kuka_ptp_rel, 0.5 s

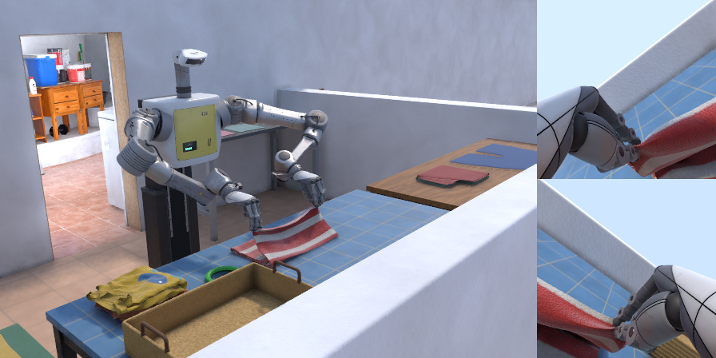R joints 74 53 -110 123 -5 -79 122, 625 -135 129, 44 0 -90, 90 0 44, 0, tips 17 42 134, 25 54 136, 2 52 134, -11 49 131. L joints 58 61 -94 124 -10 -73 111, 623 193 129, 44 0 -90, -90 -1 -44, 0, tips 17 -41 135, 26 -54 136, 4 -53 136, -11 -51 131. Torso joints 747. Base. Camera 1906 -1326 810, -69 67 -28, 71 71 -3

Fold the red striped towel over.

R: PTP_REL {A1 -5.35, A2 -2.08, A3 -2.69, A4 0.77, A5 -9.44, A6 -6.84, A7 2.41}
L: PTP_REL {A1 -5.84, A2 -1.32, A3 -2.18, A4 0.54, A5 -10.92, A6 -4.39, A7 3.02}
